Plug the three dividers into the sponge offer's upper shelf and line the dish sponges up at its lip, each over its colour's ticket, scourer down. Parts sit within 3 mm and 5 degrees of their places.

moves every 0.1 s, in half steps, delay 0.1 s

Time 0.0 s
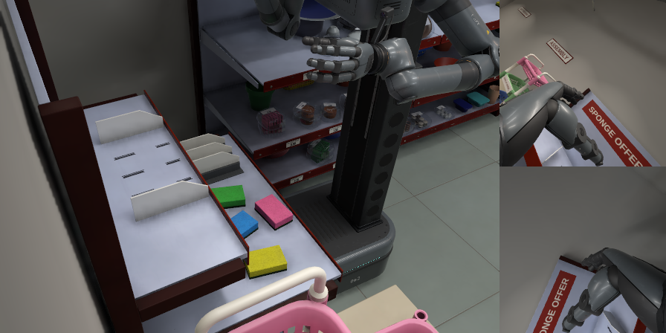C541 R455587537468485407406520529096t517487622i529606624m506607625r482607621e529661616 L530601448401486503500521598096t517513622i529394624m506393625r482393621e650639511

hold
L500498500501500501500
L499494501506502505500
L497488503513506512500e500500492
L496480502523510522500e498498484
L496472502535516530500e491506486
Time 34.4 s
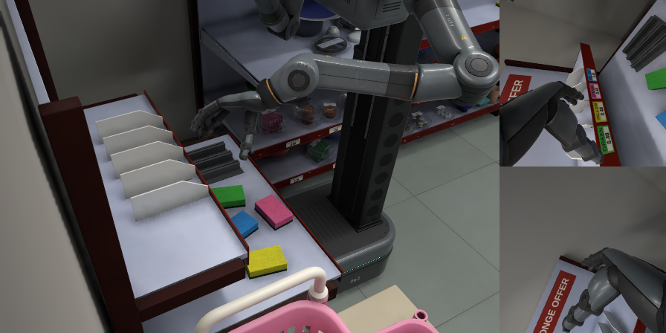C541 R455587537468485407406520529096t517487622i529606624m506607625r482607621e529661616 L488657447460578452581506442096t517512622i529395624m506394625r482394621e613620456

L521538533506460500500
L514546535507462498500
L508552538507462498500
L504558540507462498500
L498564542506462500500
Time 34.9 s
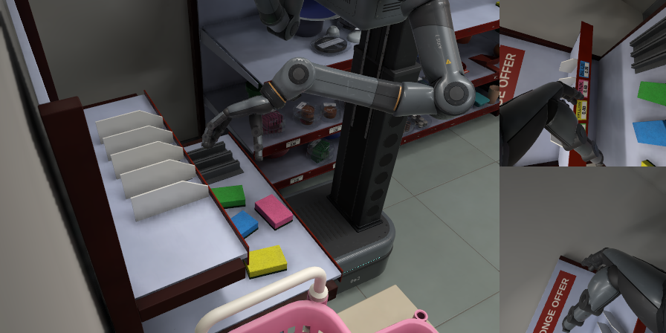C541 R455587537468485407406520529096t517487622i529606624m506607625r482607621e529661616 L493669456480582446597508476096t517513622i529394623m506393625r482393621e613641471

L493570543506462500500
L487578548507462498500
L483582550507464498500
L477588550507464498500
L475590550506464500500
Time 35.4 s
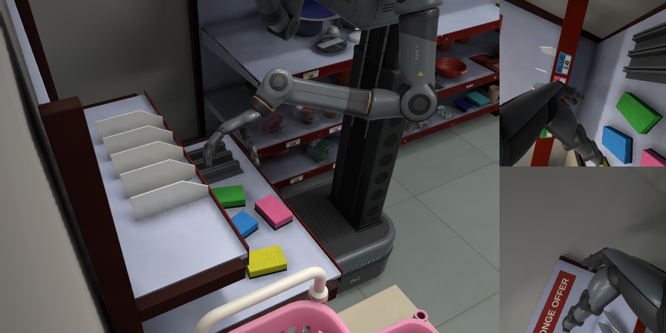C541 R455587537468485407406520529096t517487622i529606624m506607625r482607621e529661616 L490692470502586448599507515096t517513622i529394623m506393625r482393621e601659496

L476582549506468500500
L481570540506474500500
L491552516503484500500
L498536496
L503520489
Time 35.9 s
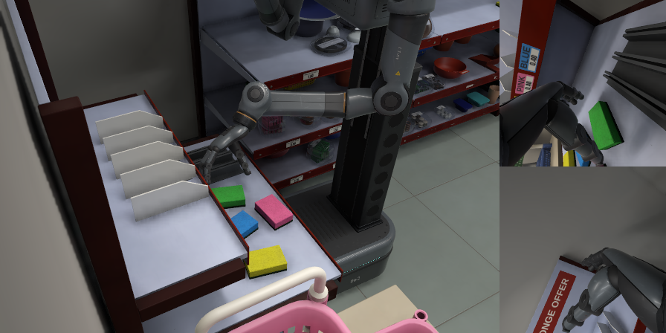C541 R455587537468485407406520529096t517487622i529606624m506607625r482607621e529661616 L486709478512587452593506535096t517513622i529394623m506393625r482393621e592662506

L503510491
hold
hold
hold
hold
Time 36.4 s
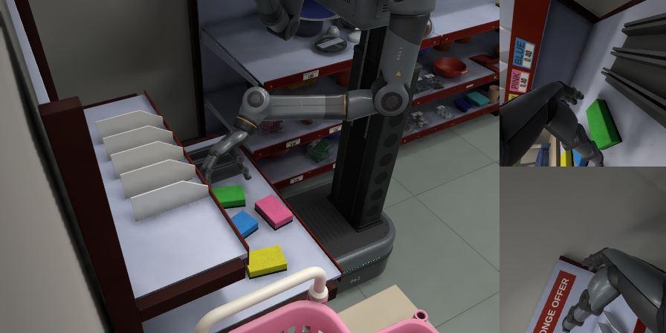C541 R455587537468485407406520529096t517487622i529606624m506607625r482607621e529661616 L486710477512587453594507535096t517513622i529394623m506393625r482393621e592662506

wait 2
Lm500512501r501506501
Lm500543489r503535498
Lm500559465r505562474
Lm500545455r504556453
Lm500521465r502530450
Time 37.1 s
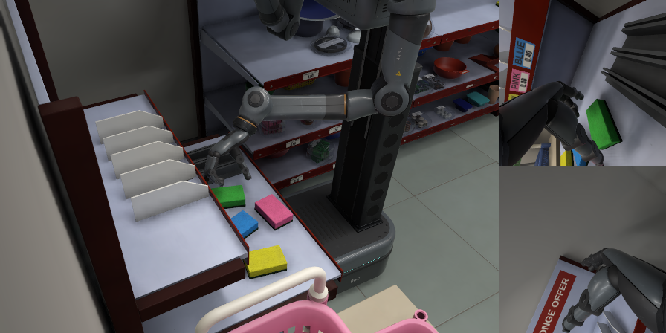C541 R455587537468485407406520529096t517487622i529606624m506607625r482607621e529661616 L486710477512587453594507535077t517513622i529394623m506445604r486443609e592662506

Lr500507473
Lm500502493r500502492
Lm500501495r500501496
Lr500500496
hold
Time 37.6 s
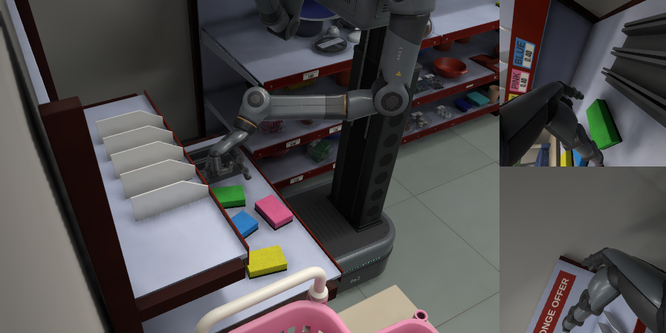C541 R455587537468485407406520529096t517487622i529606624m506607625r482607621e529661616 L486710477512587453594507535071t517513622i529394623m506456575r487460568e592662506

hold
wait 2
L500510494
L498520487500502500500
L501530482
L502538480
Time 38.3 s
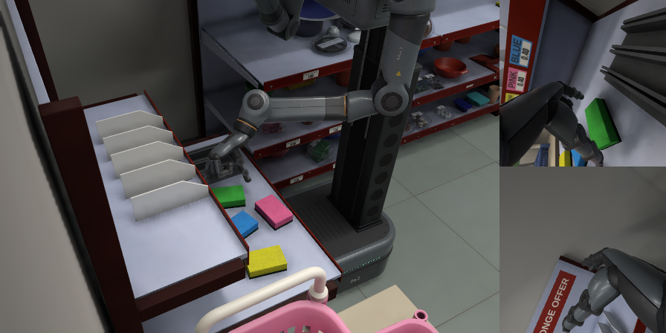C541 R455587537468485407406520529096t517487622i529606624m506607625r482607621e529661616 L486712476511587452594506534071t517513622i529394623m506456575r487460567e592661505

L504534484
L503522489
L503510494
L501504499
hold
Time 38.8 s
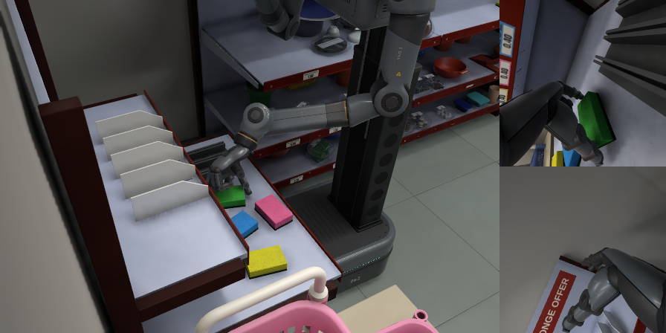C541 R455587537468485407406520529096t517487622i529606624m506607625r482607621e529661616 L487719472511587452594506534071t517513622i529394623m506456575r487460567e592661504

Lt500491502i499507502
Lt500492502
Lt500491502i500508502m500500498r500500498
Lt500497500i500504500m500500501r500500499
Lt500496501i500503501m500500499
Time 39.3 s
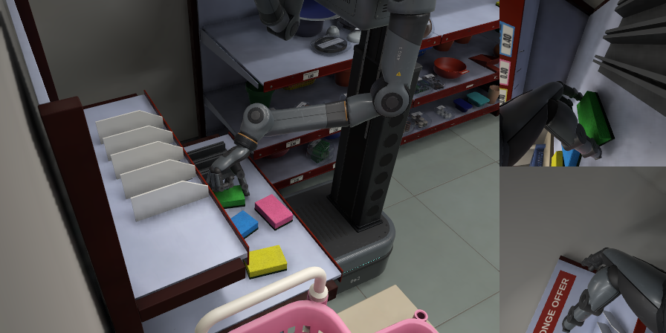C541 R455587537468485407406520529096t517487622i529606624m506607625r482607621e529661616 L487719472511587452594507534061t517506624i528401625m506456574r487460567e592661504

Lt500496501i500502501m500500498r500500498
L500498500t500495501i500503501r500500497
L500488503m500500497
L499476507m500500497r500499498
L498458520r500499498
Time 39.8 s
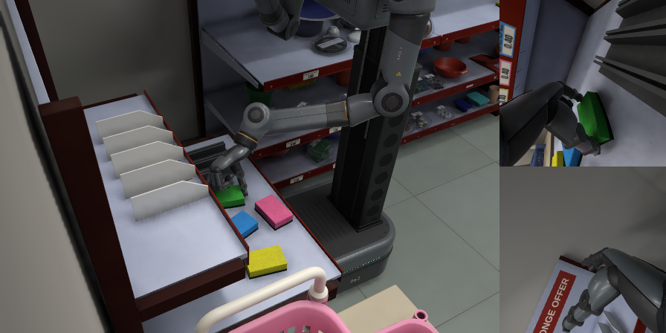C541 R455587537468485407406520529096t517487622i529606624m506607625r482607621e529661616 L487718472511587452594507534055t517501624i528404626m506456572r487460563e592661504

L495446531m500500498
L496462524t500499500
hold
hold
hold
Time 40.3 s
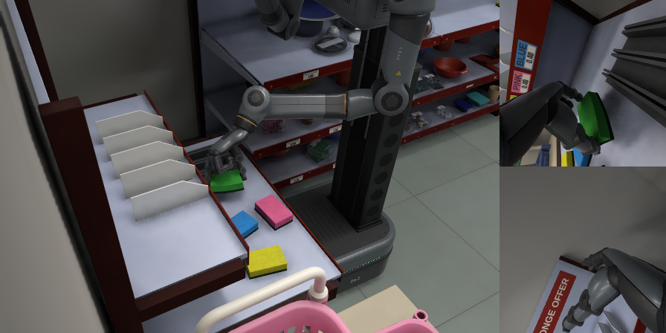C541 R455587537468485407406520529096t517487622i529606624m506607625r482607621e529661616 L486709477511587452594507534055t517501624i528404626m506456569r487459561e592662506

hold
hold
L501472490500498500500
L504444479500494500500e498496487
L505418469500492500500
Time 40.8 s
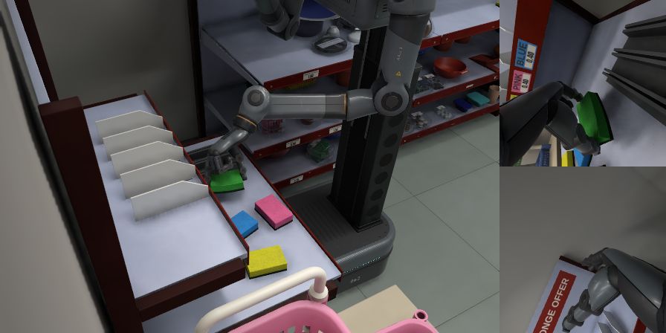C541 R455587537468485407406520529096t517487622i529606624m506607625r482607621e529661616 L486707476512587453594506534055t517502624i528404626m506456569r487459561e592662506

L505404463500492500500
L506396462500490500500
L506396462500490500500
L506394462500490500500
L505398460500490500500
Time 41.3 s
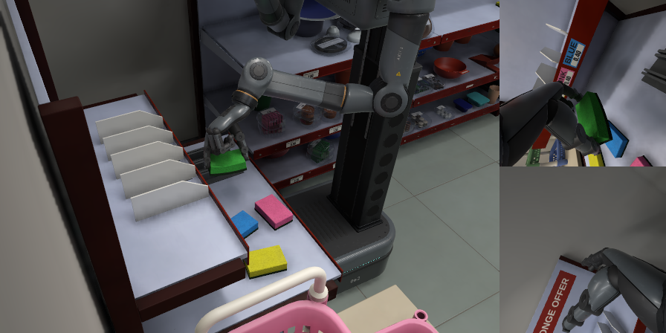C541 R455587537468485407406520529096t517487622i529606624m506607625r482607621e529661616 L488682466515587454591507542055t517502624i528404626m506456569r487459561e589660502

L500400456500490500500
L494400451500490500500e444480466
L484408444499488499500
L474414434499488499500
L464428425500488500500
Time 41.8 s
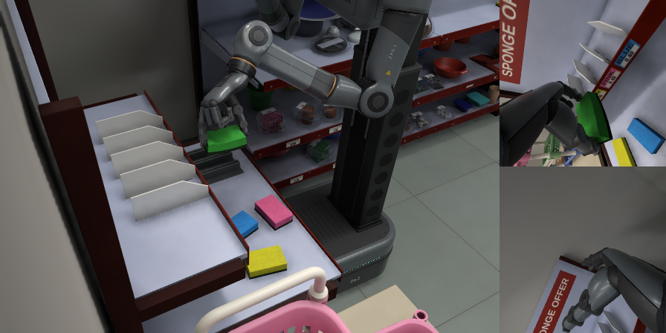C541 R455587537468485407406520529096t517487622i529606624m506607625r482607621e529661616 L486653452520587456585507551055t517502624i528404626m506456569r487459561e571654493

L452442419500488500500
L442460415500488500500
L437474416499490501500
L440486424499492501500
L449496438499494501500
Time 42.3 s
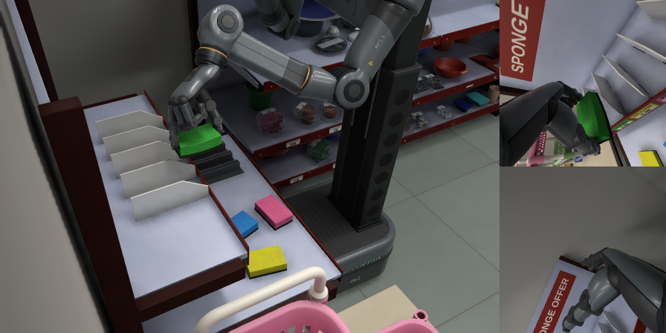C541 R455587537468485407406520529096t517487622i529606624m506607625r482607621e529661616 L474641432525588458580506560055t517502624i528404626m506456569r487459561e556643485

L469514463499496501500
L490528488
L500526500
L501514501
L501506501
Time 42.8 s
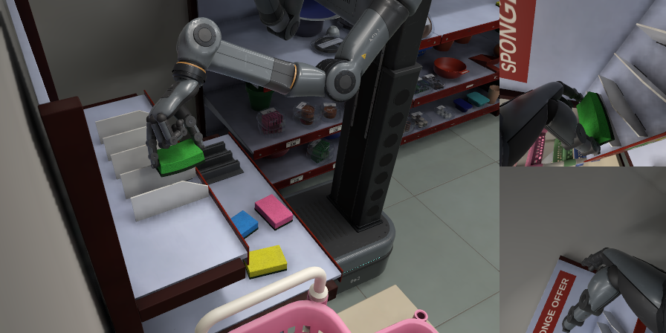C541 R455587537468485407406520529096t517487622i529606624m506607625r482607621e529661616 L467644423526587459578506563055t517502624i528404626m506456569r487459561e551637482

hold
L500502500
hold
hold
L499504504
